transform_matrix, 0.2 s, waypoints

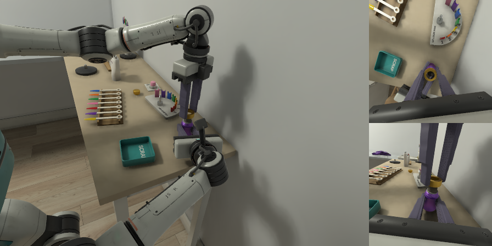R 595 109 21, 19 94 -29, 98 -20 0, 32. L 592 99 94, 0 0 -100, 88 47 0, 40. Base. Camera 333 -380 437, 38 72 -58, 91 -40 10
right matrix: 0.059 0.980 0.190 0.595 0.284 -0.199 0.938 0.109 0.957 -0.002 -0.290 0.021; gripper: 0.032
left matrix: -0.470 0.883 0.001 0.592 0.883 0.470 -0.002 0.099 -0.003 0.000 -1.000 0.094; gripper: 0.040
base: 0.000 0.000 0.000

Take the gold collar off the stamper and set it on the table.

right matrix: 0.056 0.980 0.189 0.595 0.284 -0.197 0.938 0.109 0.957 0.002 -0.290 0.021; gripper: 0.000
left matrix: 0.072 0.997 0.001 0.530 0.997 -0.072 -0.002 0.124 -0.002 0.001 -1.000 0.105; gripper: 0.030
